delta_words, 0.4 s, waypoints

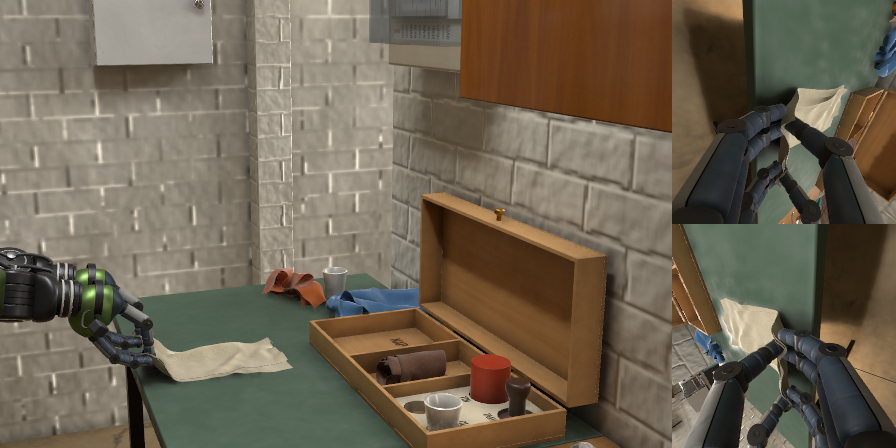R -317 536 1367, 59 77 26, -72 64 -27, 0, tips 0 -7 146, 12 2 147, -12 3 148. L -350 536 1453, 61 77 20, 72 -64 27, 0, tips 0 7 146, 12 -6 147, -12 -5 147. Base. Camera 586, 0 23 97, 100 0 0

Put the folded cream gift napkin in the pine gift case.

R right 74 up 142 away 21 tipnear 2 tipleft 6 open 1t500525486i500480489m500478488 L right 73 up 142 away 22 tipnear 2 tipleft 6t500474485i500521488m500521489 B500500500
